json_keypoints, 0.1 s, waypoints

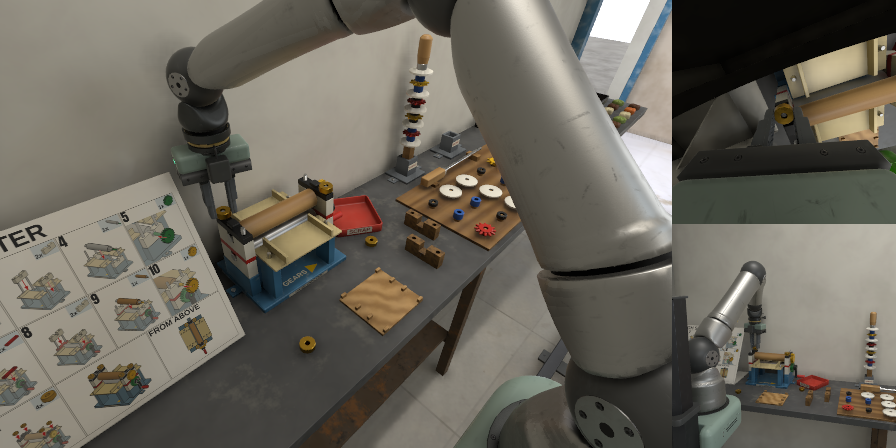R 630 45 175, 0 0 -100, -25 -97 0, 25. Base. Camera 111 284 569, 55 -56 -62, -70 -72 2
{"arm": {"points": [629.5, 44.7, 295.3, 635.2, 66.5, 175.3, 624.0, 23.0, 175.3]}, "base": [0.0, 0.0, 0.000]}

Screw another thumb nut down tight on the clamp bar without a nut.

{"arm": {"points": [629.8, 45.4, 296.1, 639.1, 49.0, 176.1, 621.0, 40.6, 176.1]}, "base": [0.0, -0.3, 0.000]}
